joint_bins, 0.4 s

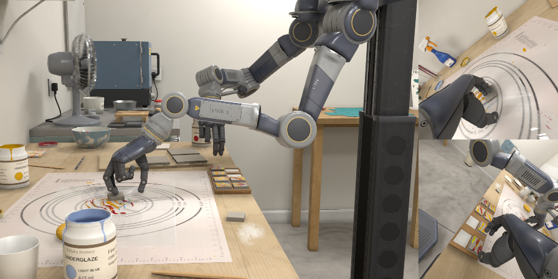R joints 32 54 -88 93 76 -63 -38, 399 20 936, 0 0 -100, -3 100 0, 46, tips 15 16 124, 24 77 125, 7 77 125, -10 40 66, -21 39 60. L joints 17 33 -19 66 2 -61 14, 635 262 885, 2 0 -100, -98 -20 -2, 47, tips 15 -16 124, 24 -78 126, 6 -78 125, -10 -40 66, -21 -39 59. Torso joints 671. Base. Camera 486 1407 1206, -5 -98 -17, -100 5 0

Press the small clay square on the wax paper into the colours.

128 128 128 129 127 128 128 120 128 128 128 128 128 128 128 128 128 128 128 128 128 128 128 124 145 130 107 132 133 127 125 128 128 128 128 127 128 128 128 128 128 128 128 128 128 128 128 128 128 128
